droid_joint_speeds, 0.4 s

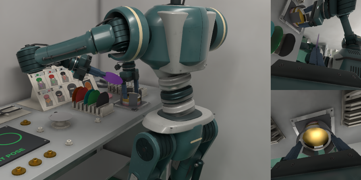R joints 61 30 -81 101 71 -94 -130, 390 -103 59, -13 -5 -99, 34 -94 0, 98. L joints 62 50 -78 97 -39 73 -19, 360 89 189, -48 -80 -37, -43 -15 89, 0. Torso joints 485. Base. Camera -782 848 533, 74 -61 -29, -63 -77 4

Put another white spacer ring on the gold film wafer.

[-0.05, -0.01, -0.03, -0.05, -0.05, 0.06, -0.03, 0.14, 0.00, 0.00, 0.00, 0.00, 0.00, 0.00, 0.00, 1.00, 0.000, 0.000, 0.000, 0.000]
